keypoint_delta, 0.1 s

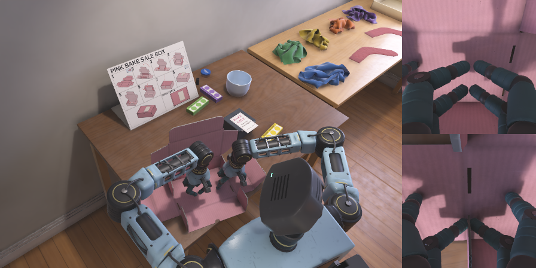R 188 1074 745, -8 99 12, -92 -3 -39, 105, tips 19 -67 131, 19 55 134, -19 7 127, -19 -7 127. L 52 1030 662, 0 100 1, -92 0 -39, 3, tips 18 13 127, 19 -6 125, -19 -8 126, -19 8 126. Base. Camera 1093, 5 73 68, 100 -7 0

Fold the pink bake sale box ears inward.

R496515498494495499519503512t500504502i500497501m500489494r500511495 L498494500495500496504500500t500503502i500497503m500499502r500502502 B500500500
